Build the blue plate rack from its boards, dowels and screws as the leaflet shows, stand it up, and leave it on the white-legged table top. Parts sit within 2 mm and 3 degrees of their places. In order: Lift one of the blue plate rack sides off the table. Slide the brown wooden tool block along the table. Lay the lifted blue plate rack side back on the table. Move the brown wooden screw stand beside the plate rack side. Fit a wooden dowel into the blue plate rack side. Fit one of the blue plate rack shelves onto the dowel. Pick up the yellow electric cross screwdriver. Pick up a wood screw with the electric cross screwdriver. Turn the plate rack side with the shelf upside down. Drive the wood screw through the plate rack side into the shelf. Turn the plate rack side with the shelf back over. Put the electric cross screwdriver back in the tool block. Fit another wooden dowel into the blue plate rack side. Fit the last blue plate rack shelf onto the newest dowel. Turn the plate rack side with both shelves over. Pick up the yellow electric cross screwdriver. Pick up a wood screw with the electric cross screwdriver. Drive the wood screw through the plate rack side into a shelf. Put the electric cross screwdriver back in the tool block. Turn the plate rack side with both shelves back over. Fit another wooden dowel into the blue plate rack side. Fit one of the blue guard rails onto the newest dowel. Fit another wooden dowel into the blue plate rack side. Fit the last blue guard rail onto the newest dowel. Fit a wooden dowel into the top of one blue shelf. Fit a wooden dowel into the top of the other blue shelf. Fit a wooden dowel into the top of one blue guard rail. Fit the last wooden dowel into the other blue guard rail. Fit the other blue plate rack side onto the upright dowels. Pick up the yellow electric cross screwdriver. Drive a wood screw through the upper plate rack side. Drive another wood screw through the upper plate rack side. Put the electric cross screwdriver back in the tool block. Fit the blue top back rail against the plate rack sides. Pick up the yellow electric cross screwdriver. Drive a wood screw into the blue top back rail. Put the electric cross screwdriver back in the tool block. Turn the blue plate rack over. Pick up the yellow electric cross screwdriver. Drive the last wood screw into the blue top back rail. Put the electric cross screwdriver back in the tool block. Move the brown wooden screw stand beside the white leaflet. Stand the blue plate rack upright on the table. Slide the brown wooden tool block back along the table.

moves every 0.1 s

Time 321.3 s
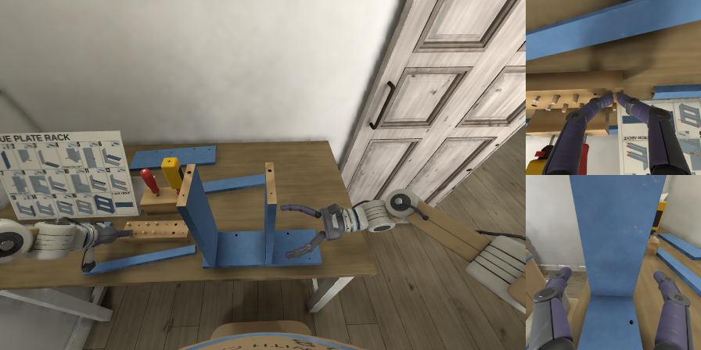C548 R519636320403524497497500600124t500429646i500570647e603590276 L393655328499586550400500498004t500514646i500493646e366563253

Lt500486494i500519489
Li500519490
Lt500488495
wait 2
L500500498
L500499498
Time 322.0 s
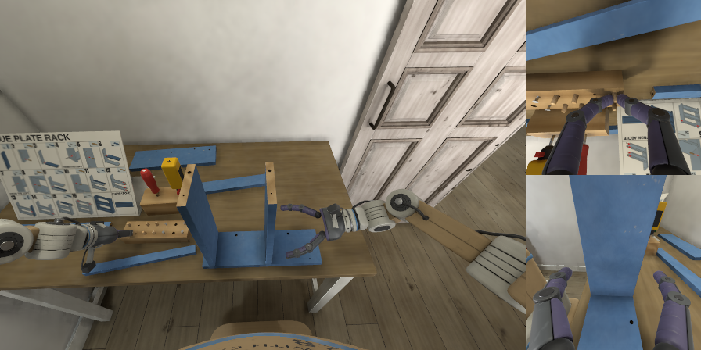C548 R519636320403524497497500600124t500429646i500570647e603590276 L393655328499587550400500498002t500513645i500494646e366563253

L500497498
L500496499
L500494499t500492497i500513494
L501492499t500496499i500508497
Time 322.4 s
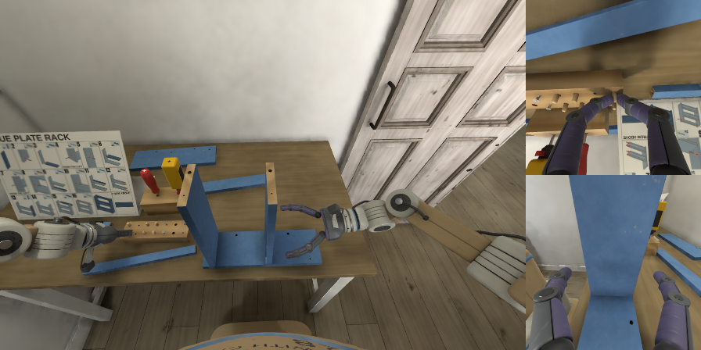C548 R519636320403524497497500600124t500429646i500570647e603590276 L393654327499587550400500498002t500513645i500494646e366562253

L501491499
L500491499t500495498
L500489499
L501489499
